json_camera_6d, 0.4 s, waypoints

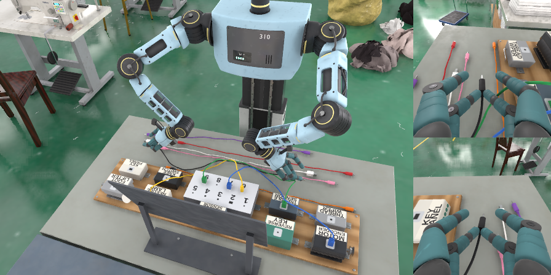R -243 21 1438, -70 28 66, 34 -68 65, 43, tips 18 -29 130, 19 30 131, -19 5 128, -19 -12 131. L 343 138 1247, 79 58 21, -31 66 -68, 44, tips 19 30 131, 19 -30 131, -19 -9 129, -19 9 130. Base. Camera 1085, -7 -71 -70
{"right": {"position": [-0.243, 0.021, 1.438], "rotation": [-0.631, -0.680, -0.373, 0.343, -0.676, 0.652], "gripper": 0.043, "thumb": [0.018, -0.029, 0.130], "index": [0.019, 0.030, 0.131], "middle": [-0.019, 0.005, 0.128], "ring": [-0.019, -0.012, 0.131]}, "left": {"position": [0.343, 0.138, 1.247], "rotation": [0.535, -0.471, -0.701, -0.308, 0.664, -0.681], "gripper": 0.044, "thumb": [0.019, 0.030, 0.131], "index": [0.019, -0.030, 0.131], "middle": [-0.019, -0.009, 0.129], "ring": [-0.019, 0.009, 0.130]}, "base": [0.000, 0.000, 0.000]}

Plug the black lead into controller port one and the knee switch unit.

{"right": {"position": [-0.233, 0.019, 1.380], "rotation": [-0.813, -0.563, -0.147, 0.336, -0.661, 0.671], "gripper": 0.043, "thumb": [0.019, -0.030, 0.131], "index": [0.019, 0.030, 0.131], "middle": [-0.019, -0.009, 0.119], "ring": [-0.019, 0.002, 0.124]}, "left": {"position": [0.303, 0.120, 1.193], "rotation": [0.768, -0.312, -0.559, -0.256, 0.651, -0.715], "gripper": 0.044, "thumb": [0.019, 0.030, 0.131], "index": [0.019, -0.030, 0.132], "middle": [-0.020, 0.002, 0.124], "ring": [-0.021, -0.002, 0.125]}, "base": [0.000, 0.000, 0.000]}
